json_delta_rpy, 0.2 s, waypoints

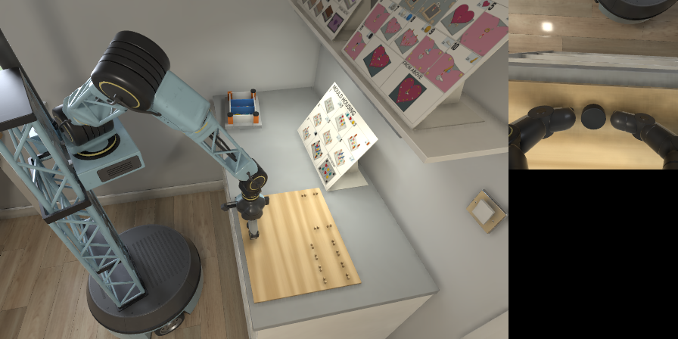R 414 -440 12, 0 0 -100, 41 91 0, 40, tips 0 -33 158, 30 125 157, 0 30 160, -30 124 157. Camera 50 -967 966, 41 57 -71, 82 -57 1

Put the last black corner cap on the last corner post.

{"arm": {"position": {"x": 0.1, "y": -0.3, "z": -2.9}, "rotation": {"roll": -0.1, "pitch": -0.1, "yaw": 0.1}, "grip": 0.27, "thumb": {"thumb_x": 0.0, "thumb_y": -0.1, "thumb_z": -0.1}, "index": {"index_x": 0.0, "index_y": -0.6, "index_z": 0.5}, "middle": {"middle_x": 0.0, "middle_y": -0.1, "middle_z": -0.1}, "ring": {"ring_x": 0.0, "ring_y": 0.1, "ring_z": -0.1}}}
